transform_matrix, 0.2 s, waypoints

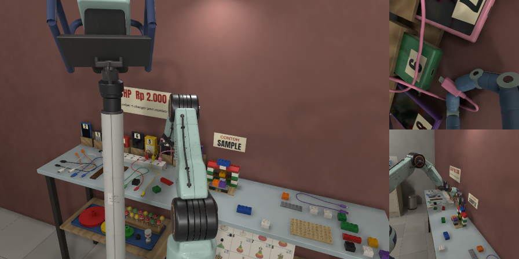R 725 170 150, 86 -3 -51, 49 -23 84, 66, tips 0 -97 138, 12 4 128, -12 5 129. Base. Camera -644 -75 829, 91 12 -39, 14 -99 4
matrix: 0.145 0.492 0.859 0.725 0.974 -0.226 -0.035 0.170 0.177 0.841 -0.511 0.150; gripper: 0.066; thumb: 0.000 -0.097 0.138; index: 0.012 0.004 0.128; middle: -0.012 0.005 0.129
base: 0.000 0.000 0.000

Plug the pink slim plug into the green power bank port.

matrix: 0.115 0.430 0.896 0.725 0.980 -0.196 -0.032 0.171 0.162 0.881 -0.443 0.147; gripper: 0.050; index: 0.003 0.002 0.124; middle: -0.004 0.003 0.125
